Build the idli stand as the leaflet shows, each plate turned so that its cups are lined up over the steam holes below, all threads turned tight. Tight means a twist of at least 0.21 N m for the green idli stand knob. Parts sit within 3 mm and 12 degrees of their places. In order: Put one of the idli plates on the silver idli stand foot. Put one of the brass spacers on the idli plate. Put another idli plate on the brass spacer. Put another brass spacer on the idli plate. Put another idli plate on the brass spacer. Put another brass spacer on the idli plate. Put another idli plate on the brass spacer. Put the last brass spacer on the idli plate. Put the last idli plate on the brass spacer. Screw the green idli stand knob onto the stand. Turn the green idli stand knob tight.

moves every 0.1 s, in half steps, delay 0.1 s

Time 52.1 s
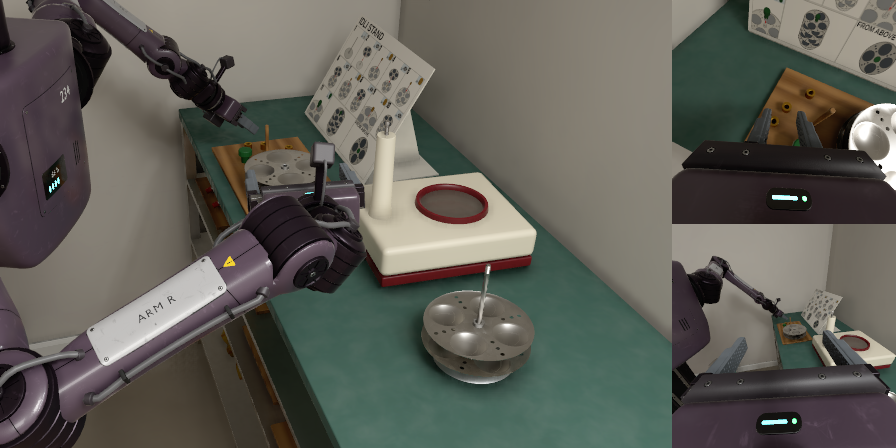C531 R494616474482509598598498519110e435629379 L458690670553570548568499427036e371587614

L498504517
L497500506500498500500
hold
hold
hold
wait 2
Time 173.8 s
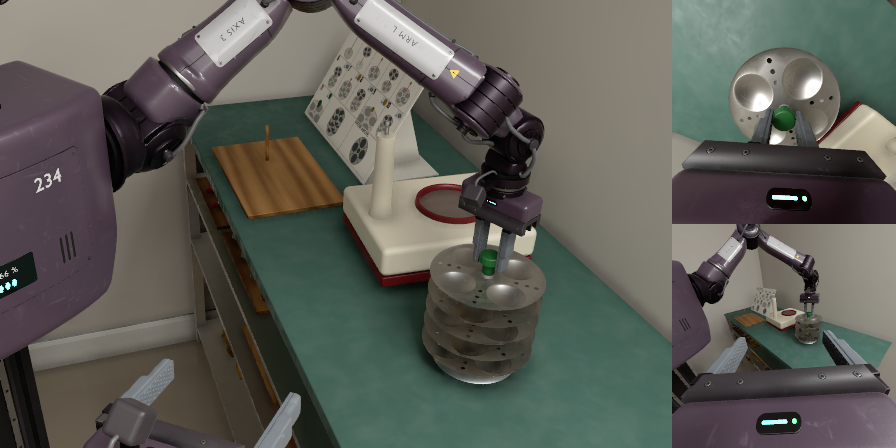C531 R484616375534509594594498466110e384629323 L567662492500600500435500576030e494559506

hold
hold
L496498500500498500512
hold
hold
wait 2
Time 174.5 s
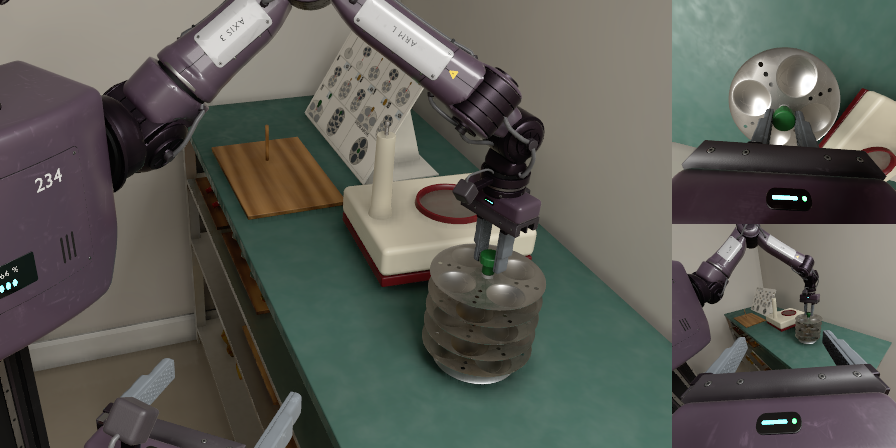C531 R484616375534509594594498466110e384629323 L566662492500600500442500581034e494558506

hold
L497498499500494500500
L497498499500456500500
L498498501500416500500
L498496501500400500500
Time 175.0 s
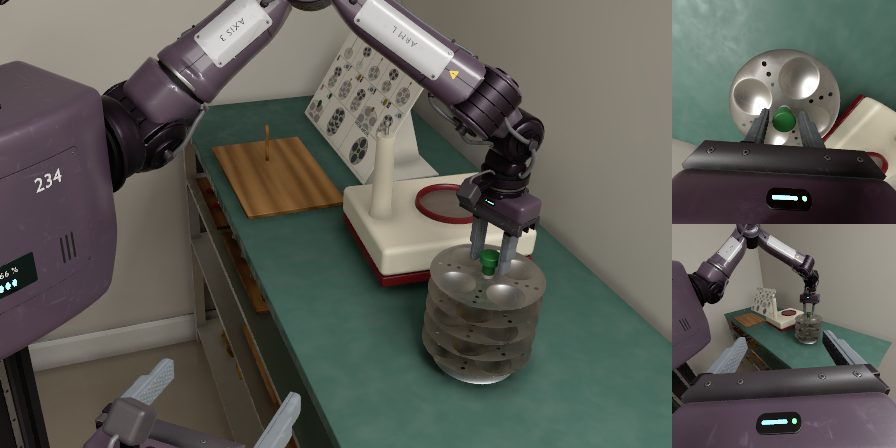C531 R484616375534509594594498466110e384629323 L566662492500600500424500565042e495560508

L498498501500398500500
L497498499500398500500
L496498500500396500500
L496498500500396500500e511528521
L497498499500398500500
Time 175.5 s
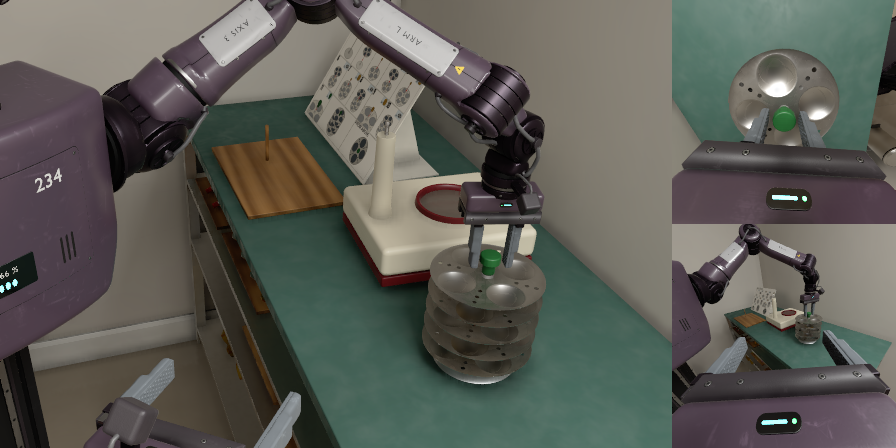C531 R484616375534509594594498466110e384629323 L566662492500600500402500481042e496564513

L498498501502398499500
L497498499502398499500
L496498500500396500500
L496498500500396500500
L497498499500398500500
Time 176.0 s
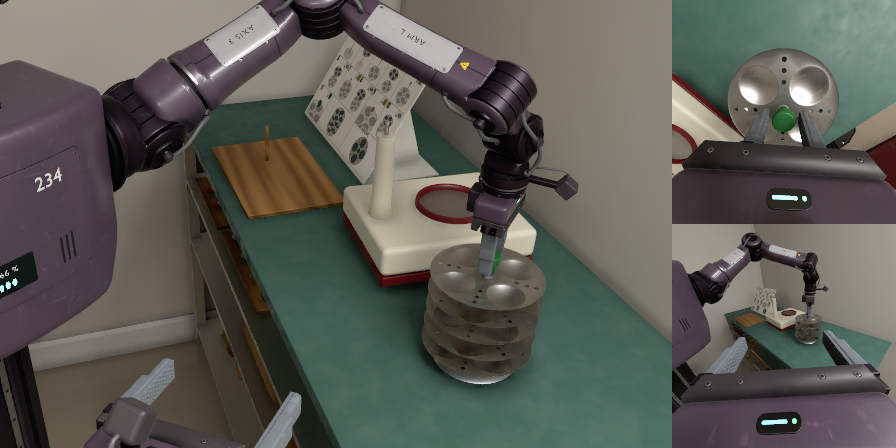C531 R484616375534509594594498466110e384629323 L566662492500600500463500407042e498571519

L497498499500398500500
L496498502500396500500e505506497
L496498502500396500500e503498492
L496496497500398500500e503496489
L495496498500396500500
